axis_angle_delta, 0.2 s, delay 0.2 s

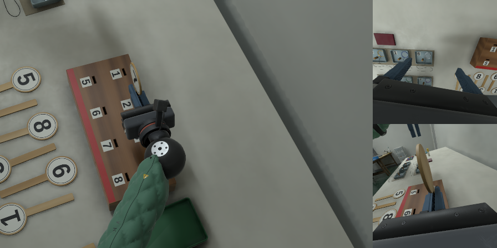R 848 52 119, -10 96 -25, 99 10 0, 3. L 752 412 241, 0 0 -100, 0 -100 0, 110. Camera 702 -544 1267, 19 38 -90, 96 -24 10

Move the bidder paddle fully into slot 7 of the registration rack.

right position: -0.1 -0.2 5.0; gripper: 0.1
left rotation: 0.62 -0.78 0.04 0.1
